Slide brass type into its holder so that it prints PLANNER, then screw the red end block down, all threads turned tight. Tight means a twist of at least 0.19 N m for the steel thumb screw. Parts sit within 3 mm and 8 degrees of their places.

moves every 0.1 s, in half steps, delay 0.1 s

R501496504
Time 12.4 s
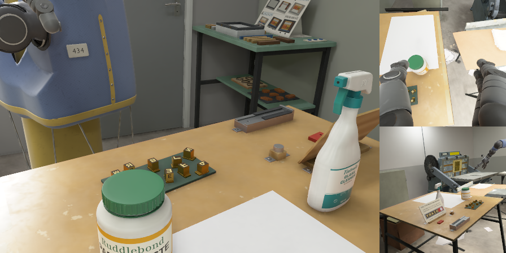C525 R430518367529572437409501459152t500408677i515590678m485590678e298443425

B500505500
B500516500
B500531500
R506494511 B500545500
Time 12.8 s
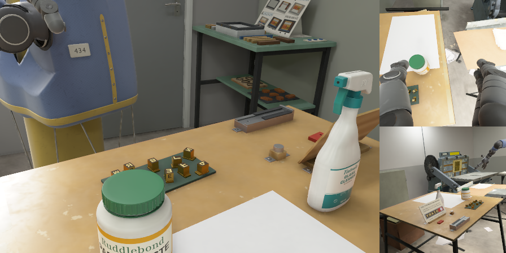C525 R432518369529572438409502459152t500408677i515590678m485590678e300443427

B500553500
B500555500
B500553500
B500544500
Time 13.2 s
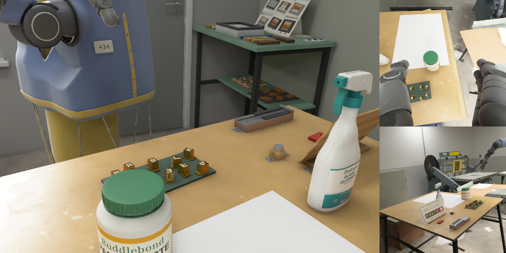C525 R449517387529572437409501459152t500408677i515590678m485590678e316443443

B500531500
B500515500
hold
hold
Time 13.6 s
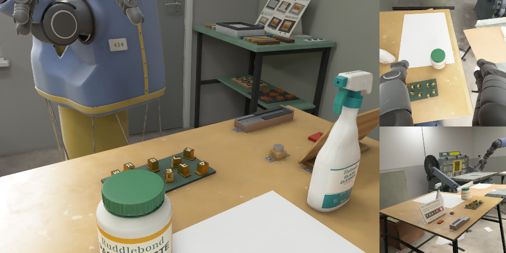C525 R456518394529572437409501459152t500408677i515590678m485590678e323444452

hold
hold
hold
hold
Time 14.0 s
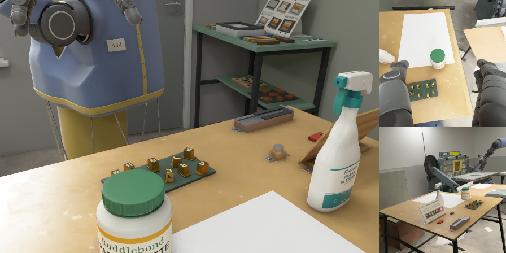C525 R456518394529572437409501459152t500408677i515590678m485590678e324443453

hold
R498500502502502498500t500502500i500498500m500498500
R499502504507504493500t500511500i500489500m500489500
R499508504517508480500t500512500i500488500m500488500
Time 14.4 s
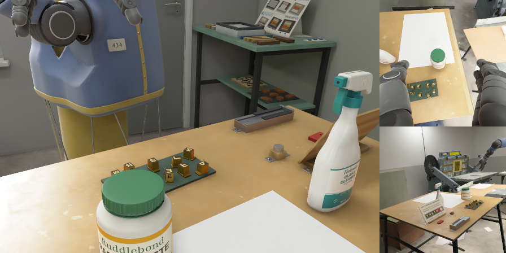C525 R456518394529573438408503460152t500410677i515589678m485589678e324444452

R496518503526514466500t500511499i500489499m500489499
R494528501536520456500t500508499i500490499m500490499e424600466
R494534503544522453500t500506500i500489500m500489500e419582493
R497536507550524452500t500506500i500488500m500488500e421564515
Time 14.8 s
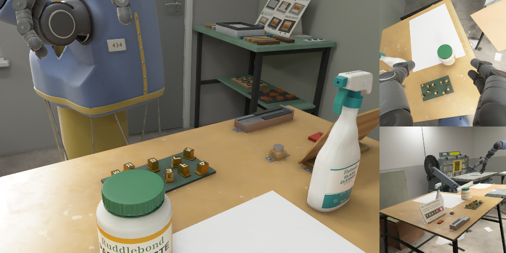C525 R455524394542575449409534475126t500424676i515573678m485573678e314457447

R500536510554524453500t500506500i500488500m500488500e425562521
R500538510557524456500t500507500i500488500m500488500e431588499
R501540506555524459500t500508500i500488500m500488500e438600488
R503540504552522465500t500509500i500488500m500488500e448610475
